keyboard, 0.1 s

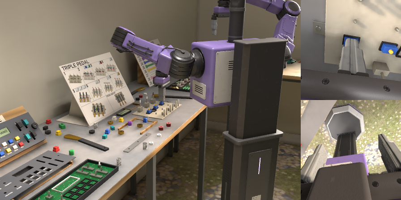R 362 210 1824, 0 100 0, 92 0 39, 94. L 59 559 1829, -1 100 1, -44 1 -90, 0. Base. Camera 597, 0 30 96, 100 0 0

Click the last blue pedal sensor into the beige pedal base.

-
